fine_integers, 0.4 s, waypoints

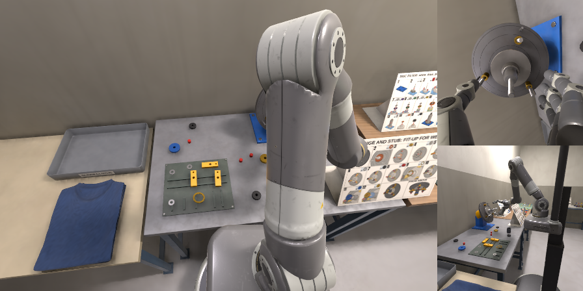R 584 -162 1114, 90 15 -41, -44 29 -85, 126, tips 0 -76 176, 30 77 178, 0 73 178, -30 77 178. Base. Head 0 54. Camera 13 156 1694, 59 0 -81, 0 -100 0
58384,-16197,111388,-13061,15930,-6563,12627,0,-7620,17610,3034,7704,17776,0,7337,17824,-3034,7668,17783,0,0,0,-10,9401

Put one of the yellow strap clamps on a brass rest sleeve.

58314,-16131,111419,-13104,15973,-6549,15230,0,-9122,17649,3034,12199,15873,0,9066,17845,-3034,11970,16091,5,0,-2,-8,9396
